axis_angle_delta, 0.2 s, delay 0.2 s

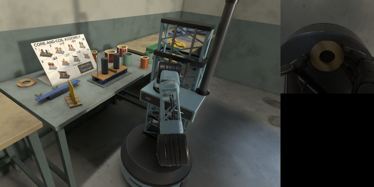R 119 139 353, 1 1 -100, 79 -61 0, 107, tips 0 -66 176, 30 55 178, 0 64 178, -30 56 178. Base. Camera 947 332 1394, -73 -43 -53, -54 84 8

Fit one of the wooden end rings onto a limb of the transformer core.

position: 6.7 0.2 0.8; rotation: -0.15 -0.05 0.99 2.0; gripper: 9.3; thumb: 0.0 1.2 0.0; index: 0.0 -0.7 0.0; middle: 0.0 -0.6 0.0; ring: 0.0 -0.7 0.0
base: 0.0 0.0 0.0
